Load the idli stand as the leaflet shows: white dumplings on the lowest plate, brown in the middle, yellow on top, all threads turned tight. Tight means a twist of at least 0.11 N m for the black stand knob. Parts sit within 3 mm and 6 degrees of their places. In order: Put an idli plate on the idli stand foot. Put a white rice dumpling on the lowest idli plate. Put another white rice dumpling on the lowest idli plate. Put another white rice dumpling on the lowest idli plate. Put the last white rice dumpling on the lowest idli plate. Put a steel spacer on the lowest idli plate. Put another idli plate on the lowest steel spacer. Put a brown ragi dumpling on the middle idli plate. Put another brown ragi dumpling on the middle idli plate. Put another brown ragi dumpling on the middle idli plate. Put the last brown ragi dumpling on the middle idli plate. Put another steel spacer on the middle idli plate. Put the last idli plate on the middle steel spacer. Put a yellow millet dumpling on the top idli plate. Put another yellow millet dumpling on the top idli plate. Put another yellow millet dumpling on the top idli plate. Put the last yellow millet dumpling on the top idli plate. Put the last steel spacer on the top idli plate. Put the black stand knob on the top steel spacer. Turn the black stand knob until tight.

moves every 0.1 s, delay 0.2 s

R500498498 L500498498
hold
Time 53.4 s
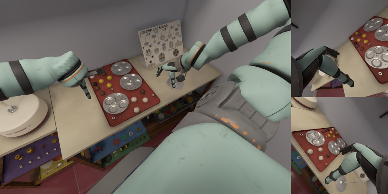C554 R525605349500600500431500573080t513490603i518589604m503590605e586506314 L437598328500600500569500427080t513510603i518411604m504411605e406533256 E457553

Li501500500
Lm501500500
L500499499i502500500m502500500
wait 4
R499499500
R497503508498501503500
R496506515496502505500
R497504511
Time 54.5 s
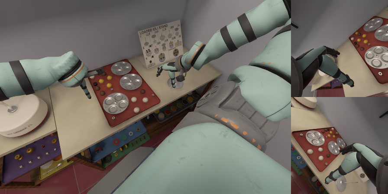C554 R524605350499600499432500573080t513490603i518589604m503590605e587507315 L437598328500600500569500427080t513510603i520411604m505411605e406533256 E457553

hold
hold
hold
R500498498
hold
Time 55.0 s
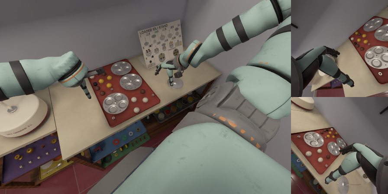C554 R523607354496600496433500574080t513490603i518589604m503590605e586509317 L437598328500600500569500427080t513510603i520411604m505411605e406533255 E457553

R500499499 B501499497
B502494490
B504488479
B506482467
B508476456
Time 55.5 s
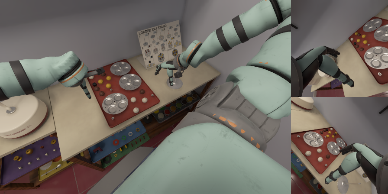C554 R524607355496600497433500574080t513490603i518589604m503590605e589510319 L437598329500600500569500427080t513510603i520411604m505411605e408533259 E457553

B509470447
B511466439
R502499500500500501500 B512462433
L501498498 B512459428
B512458425
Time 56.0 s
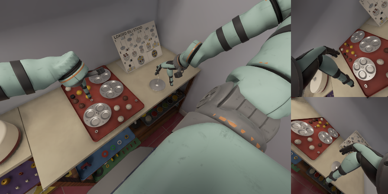C554 R523607355496600496433500574080t513490603i518589604m503590605e591510317 L437598328500600500569500427080t513510603i520411604m505411605e409533261 E457553

R502498497 B513457423
B513457423
B512458426
B512461430
B511464435
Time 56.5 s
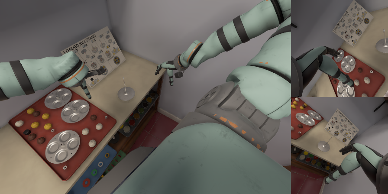C554 R523607354495600496433500574080t513490603i518589604m503590605e591510316 L437598328500600500569500427080t513510603i520411604m505411605e408533260 E457553

B510468442
B509472451
B507478461
B505484471
B503490482
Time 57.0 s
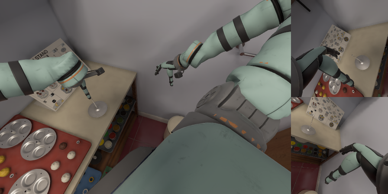C555 R523607354495600496433499574080t513490603i518589604m503590605e588509316 L437598327500600500569500427080t513510603i520411604m505411605e406533256 E457553

hold
hold
hold
hold
hold
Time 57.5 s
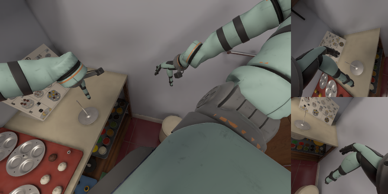C554 R523607354495600496433499574080t513490603i518589604m503590605e586510317 L437598328500600500569500427080t513510603i520411604m505411605e405533255 E457553

hold
hold
hold
hold
hold
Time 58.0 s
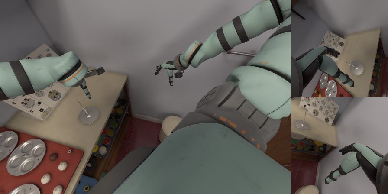C554 R523607354495600496433500574080t513490603i518589604m503590605e586510317 L437598328500600500569500427080t513510603i520411604m505411605e406533255 E457553

R500502498e500505501 L500502498e503499502
R500508499e500510501 L500508499e504500503
R500513500e500515500 L500513500e504504503
R500517499e499519499 L500517499e503509503
R500521498e499522500 L500521499e502513504
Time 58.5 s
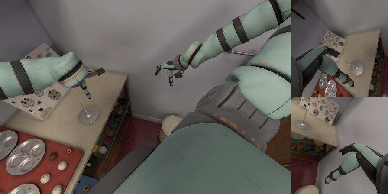C555 R523607354495600496433499574080t513490603i518589604m503590605e587511318 L437599328500600500569500427080t513510603i520411604m505411605e407531256 E457553

R500524498e500526503 L500525499e502516505
R500522498e500523503 L500522498e502515505
R500518499e498519502 L500518498e501514504
R500516499e498517500 L500516498e500514504
R500517498500500499500e498518500 L500517498e500515504
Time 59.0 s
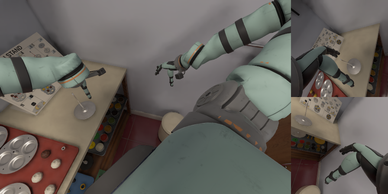C556 R526608351495600496433500574080t513490603i518589604m503590605e589512316 L440600325500600500569500427080t513510603i520411604m505411605e410527256 E457553

R500519498e498520501 L500519498499500499500e499517504
R500518499e497519500 L499518499e499516504
R500518499e497519500 L499518499500500500500e499516505
R500519498e498520500 L500519499e499517505
R500519498e498520500 L501519499e499517506
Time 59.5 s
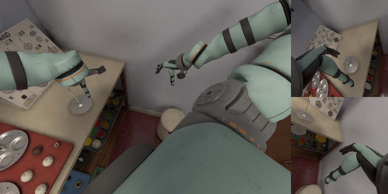C557 R529607348496600496433500574080t513490603i518589604m503590605e591510312 L443599322501600499568499427080t513510603i520411604m505411605e413524254 E457553

R500519498e497520500 L501519498e499517506
R500519498499500500500e496519500 L500518498e498517505
R500521499e495520502 L499518499e498517505
R499523500499500499500e494521505 L499518499e499517506
R499525500498500498500e492522508 L500518498e499516506
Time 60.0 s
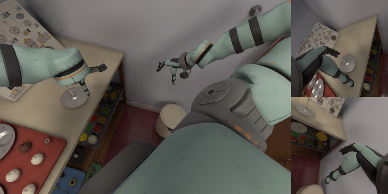C559 R533606344496600495433501574080t513490603i518589604m503590605e594508307 L447597318501600499568499427080t513510603i520411604m505411605e416520253 E457553

R499528500498500498500e492523511 L501518498e499516506
R499526500498500498500e491522510 L501517498e500515506
R499520500e490517505 L500512498e499512505
R499512499499500499500e491511502 L500506498e500507503
R499505498e496506502 L500500498501500501500e502501502
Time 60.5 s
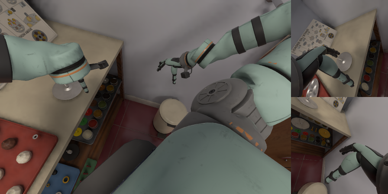C561 R538608339499600492434506575080t513490603i518589604m503590605e595505305 L453594313501600499568499427080t513510603i520411604m505411605e420514251 E457553

Le502500501
R501499498 L501499498500500500500
hold
hold
L488501496500499500500t500498501i500505501m500502500
